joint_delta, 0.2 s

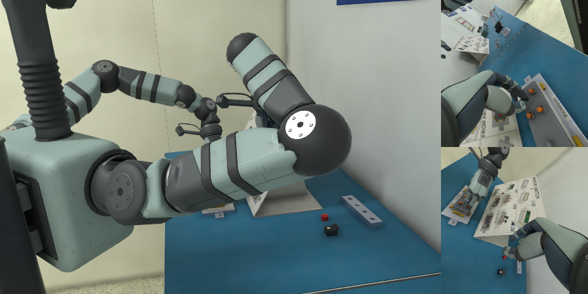R joints 154 69 72 127 80 -19 -46, 399 -263 232, 1 0 -100, 94 33 1, 8, tips 12 25 105, 13 54 105, 5 36 62, -8 34 55. L joints 119 5 54 79 18 -57 -108, 451 -65 82, 0 0 -100, 57 82 0, 21, tips 13 -22 104, 20 -56 105, 5 -56 105, -8 -37 46. Torso joints 663. Base. Camera -273 -647 517, 74 57 -35, 59 -80 -6

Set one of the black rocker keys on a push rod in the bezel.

R500499500500500500501499t500500500i500500500m500500500r500500500 L498458487460483447466485t501486496i499508498m500507497r500500500 B500500500
